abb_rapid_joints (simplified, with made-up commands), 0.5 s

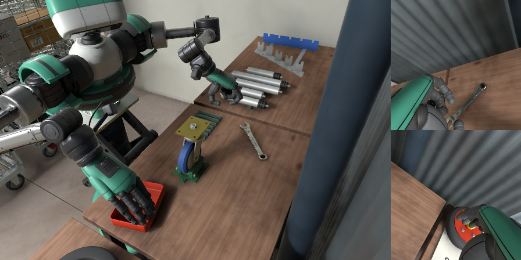R joints 100 83 -73 109 -99 75 -153, 506 -375 254, -1 1 -100, 100 0 -1, 96, tips 15 -13 123, 21 106 124, 4 106 125, -13 107 122, -28 101 104. L joints 100 35 -80 110 59 -106 95, 513 95 218, 0 0 -100, -88 -47 0, 16, tips 18 -25 106, 17 -68 108, 6 -43 74, -10 -40 66, -21 -39 60. Torso joints 237. Base. Camera 852 -610 772, -42 64 -64, 86 51 -6
T_ROB_R: MoveAbsJ [100.2,82.7,-73.4,108.8,-99.4,75.0,-153.1], v10, fine, tool0;
T_ROB_R: g_MoveTo 96.0;
T_ROB_R: Set_thumb [15.4,-12.6,122.9];
T_ROB_R: Set_index [21.2,105.6,123.9];
T_ROB_R: Set_middle [4.0,105.9,125.1];
T_ROB_R: Set_ring [-12.9,107.1,121.7];
T_ROB_R: Set_little [-27.5,101.2,103.9];
T_ROB_L: MoveAbsJ [100.5,34.9,-80.0,109.5,58.8,-106.2,94.9], v10, fine, tool0;
T_ROB_L: g_MoveTo 15.6;
T_ROB_L: Set_thumb [17.7,-25.2,106.0];
T_ROB_L: Set_index [17.4,-68.3,107.6];
T_ROB_L: Set_middle [6.4,-43.1,74.4];
T_ROB_L: Set_ring [-9.7,-40.5,65.6];
T_ROB_L: Set_little [-21.0,-38.7,59.9];
Set_torso [236.9];
Set_base [0.0,0.0,0.0];

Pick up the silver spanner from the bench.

T_ROB_R: MoveAbsJ [100.3,82.8,-73.2,108.9,-99.3,75.2,-153.1], v10, fine, tool0;
T_ROB_R: Set_thumb [15.3,-12.8,123.1];
T_ROB_R: Set_index [21.2,106.4,124.1];
T_ROB_R: Set_middle [4.0,105.4,124.9];
T_ROB_R: Set_ring [-12.9,106.2,121.8];
T_ROB_R: Set_little [-28.4,104.4,101.8];
T_ROB_L: MoveAbsJ [100.8,40.0,-90.1,101.9,56.6,-99.4,100.7], v300, fine, tool0;
T_ROB_L: g_MoveTo 15.7;
T_ROB_L: Set_thumb [17.6,-25.0,106.0];
T_ROB_L: Set_index [17.4,-68.4,107.6];
T_ROB_L: Set_middle [6.4,-43.2,73.7];
T_ROB_L: Set_ring [-9.7,-40.3,64.8];
T_ROB_L: Set_little [-20.8,-38.7,59.9];
Set_torso [235.5];
Set_base [-0.2,-0.1,0.0];
